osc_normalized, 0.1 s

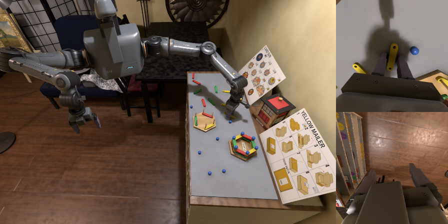R 463 -223 278, 0 0 -100, 0 -100 0, 94. L 430 664 25, 0 0 -100, 50 -87 0, 32. Base. Camera 1121 44 1011, -65 16 -75, 28 96 -4

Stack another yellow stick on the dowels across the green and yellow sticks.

[0.000, 0.000, 0.000, 0.000, 0.000, 0.000, -1.00, 0.002, 0.000, -0.003, 0.000, 0.000, 0.000, 0.32, 0.000, 0.000, 0.000]
